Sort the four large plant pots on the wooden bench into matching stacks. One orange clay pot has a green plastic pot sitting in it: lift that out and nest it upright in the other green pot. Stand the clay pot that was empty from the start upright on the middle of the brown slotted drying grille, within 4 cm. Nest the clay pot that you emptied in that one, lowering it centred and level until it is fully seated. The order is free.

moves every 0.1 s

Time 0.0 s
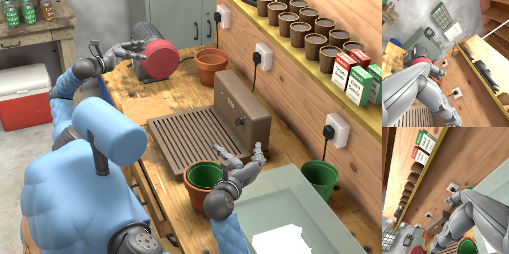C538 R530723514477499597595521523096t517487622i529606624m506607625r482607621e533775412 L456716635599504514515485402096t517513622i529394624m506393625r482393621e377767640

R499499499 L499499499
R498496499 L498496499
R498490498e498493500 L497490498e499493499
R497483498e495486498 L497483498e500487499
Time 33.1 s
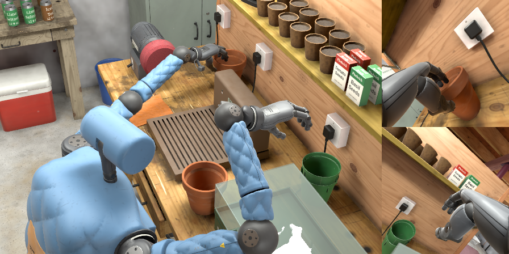C538 R567713525554582521577442527046t517515623i526578625m506579625r485579621e537730443 L527779722541584536437554445047t517485623i526422624m506421624r485422621e440772638

L499503498t501491500i500505500m500502500
L498503497t500498500i500502500r500502500
L498504498t500493500i500504500m500502500r500501500
L498503498t500502500i500499500m500502500
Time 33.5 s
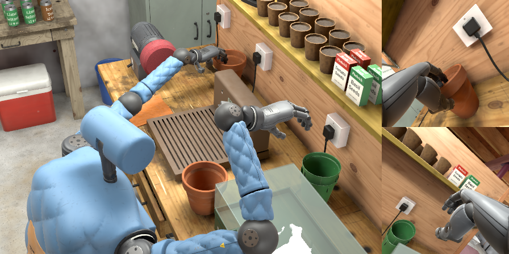C538 R567713525554582521577442527046t517515623i526578625m506579625r485579621e537730443 L527781722541584536437554445038t517479623i526426625m506423624r485424621e440773639

Lt500502500i500499500
Li500499500
hold
hold
L499503498t500495500i500504500m500504500r500505500
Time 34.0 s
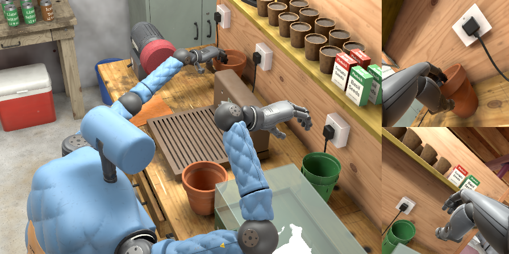C538 R567713525554582521577442527046t517515623i526578625m506579625r485579621e537730443 L527782722541584536437554445041t517482623i526425625m506425624r485424621e440774639

L499507498
L498509497i500505500m500505500r500505500
L498508497t500496500i500504500m500504500r500505500
Li500504500m500504500r500505500
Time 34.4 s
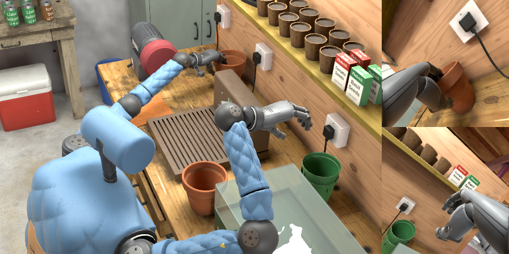C538 R567713525554582521577442527046t517515623i526578625m506579625r485579621e537730443 L527786722541584536437554445031t517477623i526430625m506430624r485430621e439777639

Lt500497500i500504500m500504500r500501500
L499500498t500496500i500504500m500504500
Lt500496500i500504500m500504500
Lt500496500i500504500m500504500
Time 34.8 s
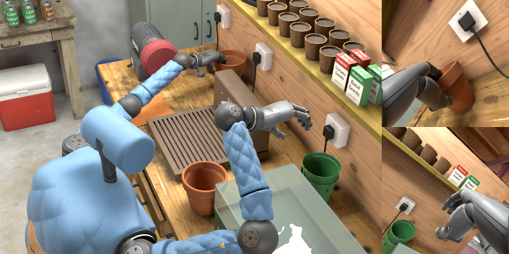C538 R567713525554582521577442527046t517515623i526578625m506579625r485579621e537730443 L527786722541584536437554445021t517472623i525435625m506435624r485430621e439777639

Lt500496500i500504500m500504500
Lt500496500i500505500m500504500
Lt500496500i500505500m500505500
Lt500496500i500505500m500505500
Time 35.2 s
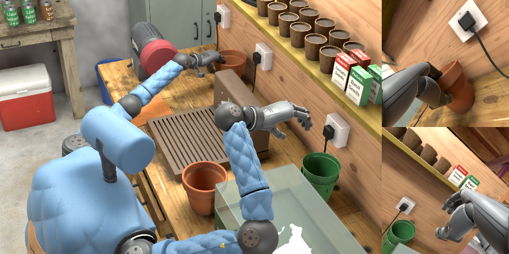C538 R567713525554582521577442527046t517515623i526578625m506579625r485579621e537730443 L527786722541584536437554445011t517468623i525440625m506440624r485430621e439777639

Lt500496500i500505500m500505500
Lt500501500i500505500m500502500
Lm500499500
Lt501485495i499508497m500504498r500503499
